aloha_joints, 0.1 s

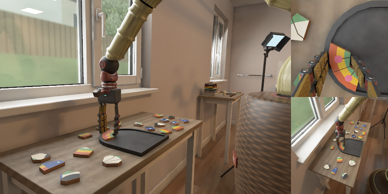R joints 14 45 26 71 0 38 82, 686 -168 37, 0 0 -100, -99 11 0, 52. Torso joints 314. Camera 296 576 289, 29 -95 -13, -96 -30 2
[0.251, 0.780, 0.457, 1.240, -0.005, 0.655, 1.435, 0.40, 0.314]

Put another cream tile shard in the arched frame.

[0.256, 0.762, 0.454, 1.249, -0.004, 0.667, 1.413, 0.40, 0.314]
